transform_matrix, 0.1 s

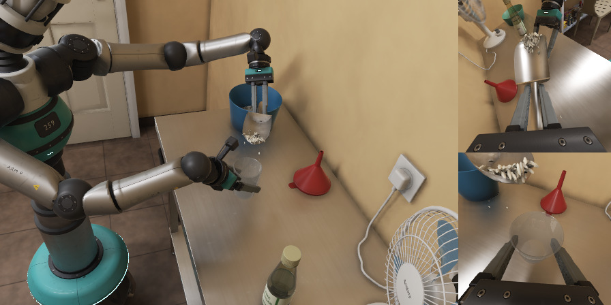R 547 209 923, 30 70 -65, 92 -40 0, 70. L 495 389 1014, 38 -61 -69, -92 -29 -25, 17. Camera 769 -449 1634, -30 69 -66, 89 46 8
right matrix: 0.260 0.918 0.301 0.547 0.594 -0.398 0.699 0.209 0.761 -0.003 -0.649 0.923; gripper: 0.070
left matrix: 0.046 -0.923 0.383 0.495 -0.733 -0.291 -0.614 0.389 0.678 -0.252 -0.690 1.014; gripper: 0.017

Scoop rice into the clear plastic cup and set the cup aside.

right matrix: 0.260 0.918 0.300 0.546 0.594 -0.397 0.700 0.209 0.761 -0.004 -0.648 0.923; gripper: 0.064
left matrix: -0.002 -0.942 0.335 0.515 -0.739 -0.224 -0.635 0.359 0.673 -0.249 -0.696 1.014; gripper: 0.002
